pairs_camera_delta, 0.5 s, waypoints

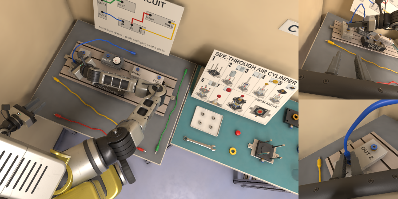R -376 -187 1185, -63 -37 69, 68 -69 25, 13. L -511 12 1088, 52 -61 60, 85 43 -30, 33. Base. Camera 1182, 6 -30 -95

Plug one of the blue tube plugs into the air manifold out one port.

R: position x=+0 y=+6 z=+18 rotation rx=-2.5 ry=+2.0 rz=-0.5 grip=-13 | L: position x=-1 y=-2 z=+2 rotation rx=-0.2 ry=+0.0 rz=+0.0 | base forward=+0 left=+0 turn_left=+0.0
